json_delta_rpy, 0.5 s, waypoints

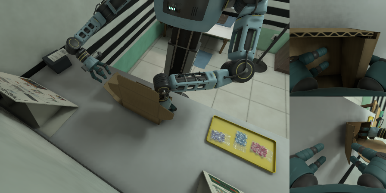R 439 -269 78, 1 76 -66, 1 66 76, 59, tips 18 -38 120, 19 38 120, -19 38 121, -19 -38 120. L 445 85 4, -2 9 -100, 3 100 9, 44, tips 19 30 114, 19 -30 114, -19 -29 114, -19 30 114. Base. Camera 793 179 653, -50 -28 -82, -48 88 -1

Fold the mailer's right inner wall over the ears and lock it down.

{"right": {"position": {"x": 1.5, "y": 41.7, "z": -28.1}, "rotation": {"roll": 1.2, "pitch": 0.1, "yaw": 0.0}, "thumb": {"thumb_x": 0.0, "thumb_y": 0.0, "thumb_z": -0.1}, "index": {"index_x": 0.0, "index_y": 0.1, "index_z": -0.1}, "middle": {"middle_x": 0.0, "middle_y": 0.1, "middle_z": -0.1}, "ring": {"ring_x": 0.0, "ring_y": -0.1, "ring_z": -0.1}}, "left": {"position": {"x": -0.7, "y": 0.4, "z": -7.7}, "rotation": {"roll": 0.5, "pitch": 0.7, "yaw": 0.1}, "grip": 0.41, "thumb": {"thumb_x": -0.1, "thumb_y": 0.7, "thumb_z": 0.0}, "index": {"index_x": 0.0, "index_y": -1.8, "index_z": 0.9}, "middle": {"middle_x": 0.0, "middle_y": -7.0, "middle_z": 4.0}, "ring": {"ring_x": 0.0, "ring_y": 0.2, "ring_z": 0.1}}, "base": {"forward": -0.1, "left": 0.0, "turn_left": 0.0}}
